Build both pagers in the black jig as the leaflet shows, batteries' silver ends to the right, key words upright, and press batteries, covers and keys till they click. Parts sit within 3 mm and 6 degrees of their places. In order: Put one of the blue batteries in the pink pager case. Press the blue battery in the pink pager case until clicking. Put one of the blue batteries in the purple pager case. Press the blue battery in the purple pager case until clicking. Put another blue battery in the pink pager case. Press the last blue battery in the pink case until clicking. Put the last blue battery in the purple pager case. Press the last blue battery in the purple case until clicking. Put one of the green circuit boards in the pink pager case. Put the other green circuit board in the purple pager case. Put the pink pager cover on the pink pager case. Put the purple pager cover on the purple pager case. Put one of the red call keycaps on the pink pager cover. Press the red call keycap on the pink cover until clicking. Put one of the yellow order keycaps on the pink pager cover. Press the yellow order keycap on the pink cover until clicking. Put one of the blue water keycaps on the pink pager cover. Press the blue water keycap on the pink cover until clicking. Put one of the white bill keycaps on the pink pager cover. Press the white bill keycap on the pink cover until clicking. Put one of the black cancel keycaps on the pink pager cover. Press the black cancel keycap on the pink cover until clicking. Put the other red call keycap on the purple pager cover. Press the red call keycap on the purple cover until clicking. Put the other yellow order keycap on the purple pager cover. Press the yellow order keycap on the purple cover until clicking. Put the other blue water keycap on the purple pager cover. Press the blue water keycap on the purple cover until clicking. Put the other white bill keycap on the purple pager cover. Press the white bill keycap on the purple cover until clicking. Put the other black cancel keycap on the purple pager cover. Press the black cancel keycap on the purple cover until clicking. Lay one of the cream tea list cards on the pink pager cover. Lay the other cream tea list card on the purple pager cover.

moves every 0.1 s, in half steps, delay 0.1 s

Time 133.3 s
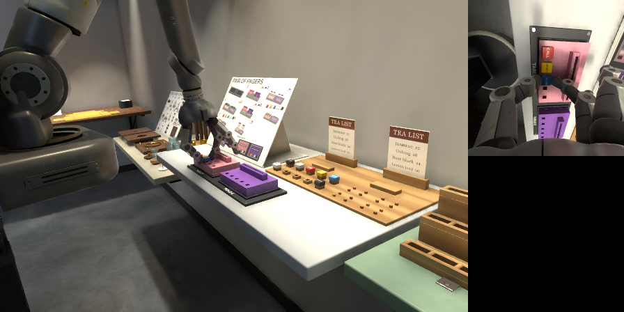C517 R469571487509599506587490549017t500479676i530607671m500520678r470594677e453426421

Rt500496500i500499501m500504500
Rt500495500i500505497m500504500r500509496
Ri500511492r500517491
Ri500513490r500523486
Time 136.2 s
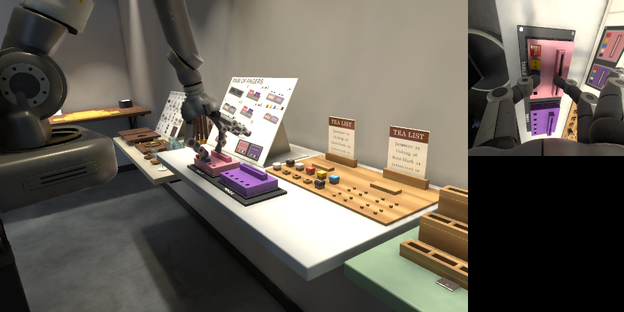C517 R474567490516598509585482549026t500475676i530619662m500525678r470625657e451425421

R495440497i500503497
R485424485t500501499i500503497
R478432467t500513496i500503497
R498454457499500502500t500515495
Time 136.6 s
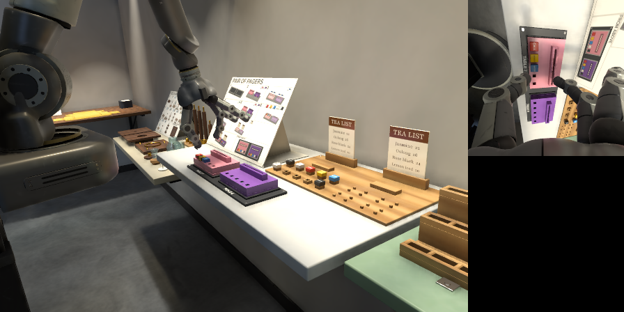C517 R472554488518598510585479549042t500459681i530617664m500525678r470625657e442419415

R546476458497500505500t500511496i500505496
R588494465498502507500i500506495e543510475
R603502468498502507500t500503499e560520479
R602502473497500505500i500505496e562524482
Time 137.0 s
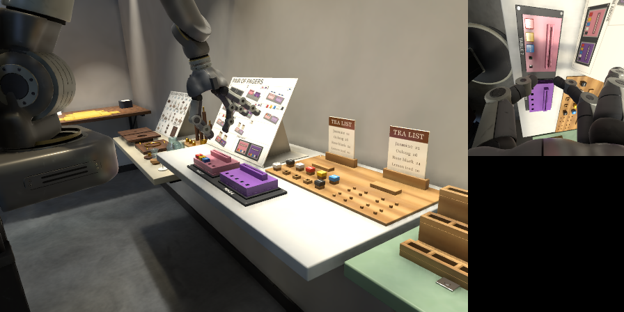C517 R484550479515598509586482548030t500472676i530618663m500525678r470625657e440416407

R601500473497500503500i500505496
R601506475497502503500
R601516482497502503500i500504497
R594532494499500502500
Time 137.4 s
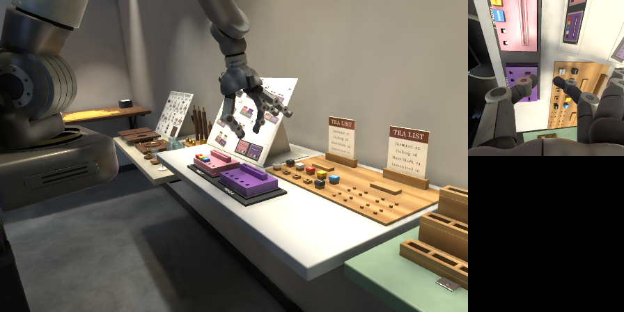C517 R506551474512599507587487548029t500473676i530622659m500525678r470624657e453422403

R578550511
R557564519
R534570517499500498500
R516566512e539540520
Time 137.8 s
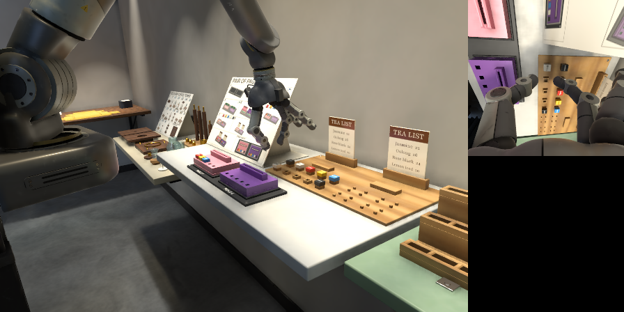C517 R522562476510599506587489549029t500473676i530624657m500525678r470625657e468433406

R504560507
R501552502
R498540501
R498526501
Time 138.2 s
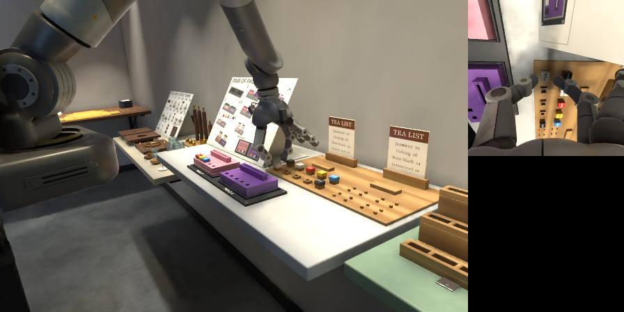C517 R523575477510599506587488549029t500473676i530625657m500525678r470625657e475440410

R500512500
R500504500
hold
hold
hold
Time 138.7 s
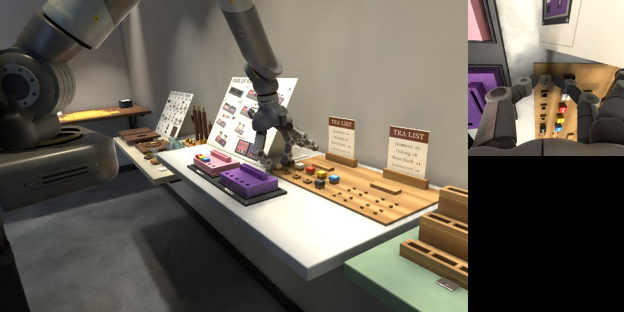C517 R523577477511599506587488548029t500473676i530625657m500525678r470625657e476442411

Rt500506500m500495500
hold
Rt500506500m500495500
Rt500506500m500495500
Rt500506500m500495500
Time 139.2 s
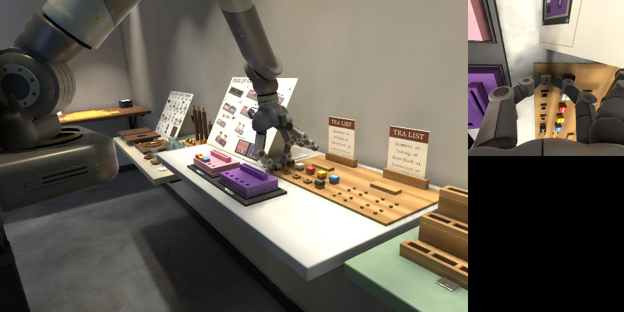C517 R523577477511599506587488548019t500478676i530625657m500520678r470625657e476442411

Rt500502499m500498499
Rt500504498i500497503m500494497r500497502
Rt500506497i500493506m500489495r500493506
R500490500r500493506
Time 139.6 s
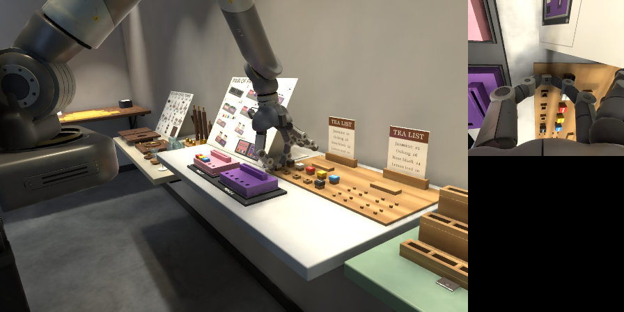C517 R523577477511599506587488548016t500480676i530624658m500519678r470623658e476442411

R498468499t500507498i500492506r500492506
R493446496i500492506m500490497r500492506
R485432492i500492506r500492506
R476422488i500492505r500492505
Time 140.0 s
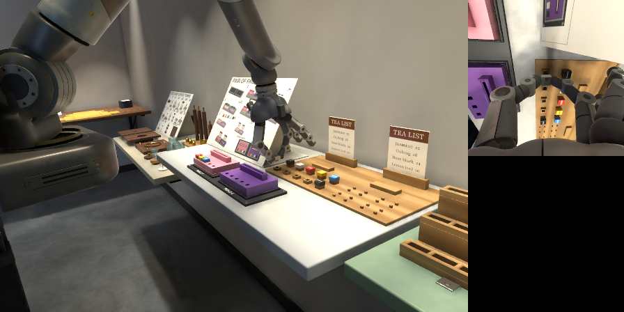C517 R522569476511599506587487548015t500480676i530614665m500519677r470614666e473438410

R462416482i500492505r500492505e445448466
R443424481i500492505r500492505
R420444488i500492505r500492505
R401466497i500492505r500492504
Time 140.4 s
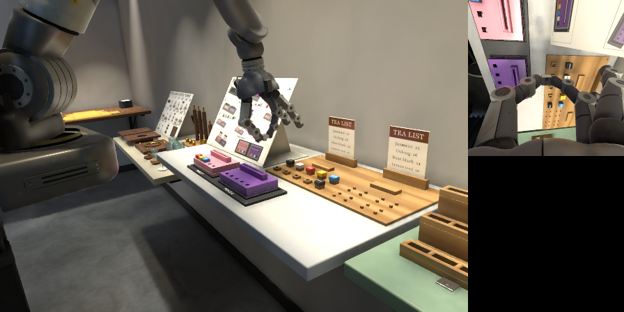C517 R512552472511599506587487548015t500480676i530605671m500519678r470605672e461427403

R393484503
R391494506
R393500510i500499500r500496501
R391502512501498502500
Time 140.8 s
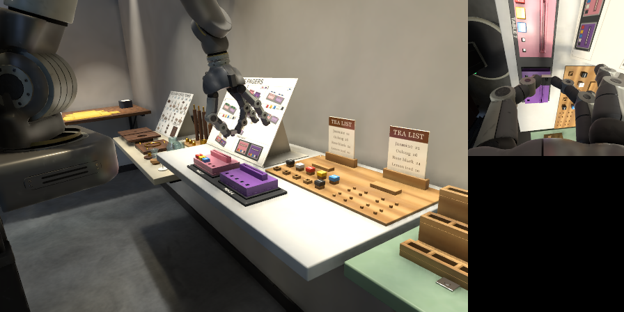C517 R489549473512599506587487548015t500480676i530598675m500519678r470597675e444418403

R392506514
R418524519i500498500e489498513
R468550528e549520528
R511570530i500497501
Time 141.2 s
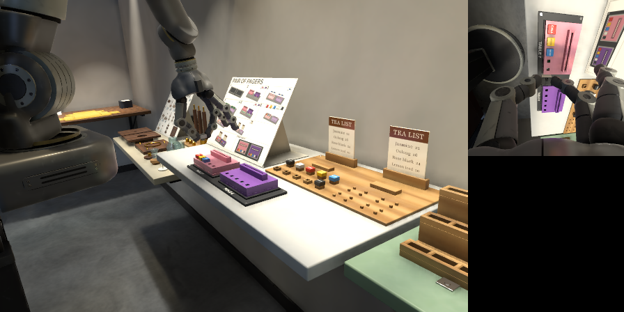C517 R469552477512599506586487549015t500480676i530597675m500519678r470594676e435414406

R523572523
R515558510
R509542504
R506528500
